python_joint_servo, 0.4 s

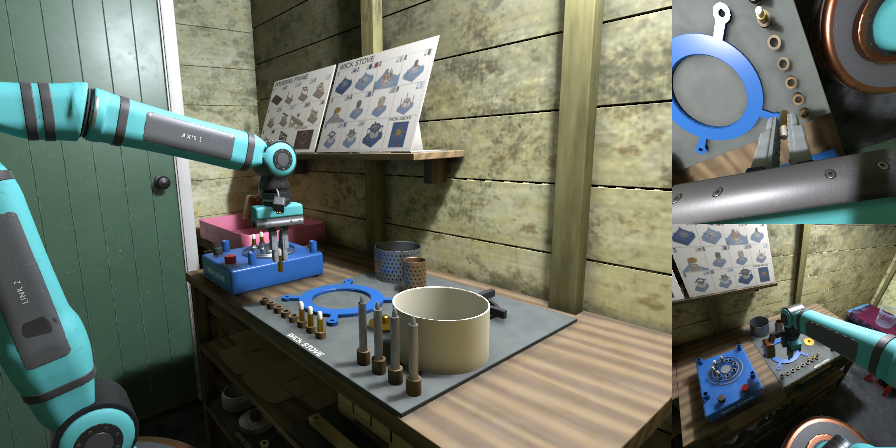R joints 0 -16 122 0 75 -80, 478 0 137, 0 -1 -100, -98 18 0, 11. Camera 25 -885 391, 56 81 -18, 82 -58 -4
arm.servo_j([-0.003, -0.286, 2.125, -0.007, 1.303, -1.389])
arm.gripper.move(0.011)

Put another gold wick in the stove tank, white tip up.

arm.servo_j([-0.237, -0.227, 2.049, 0.000, 1.318, -1.158])
arm.gripper.move(0.008)
